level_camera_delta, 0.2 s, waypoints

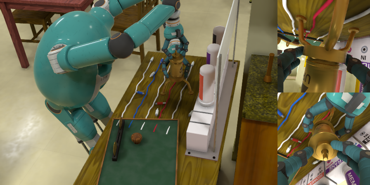R 90 851 1328, 5 100 -4, 88 -3 47, 36, tips 0 -27 145, 12 20 144, -12 32 147. L 92 962 1332, -6 45 -89, 99 14 0, 71, tips 0 42 147, 12 -40 149, -12 -51 147. Base. Camera 1046, -5 62 78, 100 9 0

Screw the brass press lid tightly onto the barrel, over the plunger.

R500504500500497500485t500533485i500482494m500469490 L500500500500500500485t500483498i500524496m500500500 B500500500
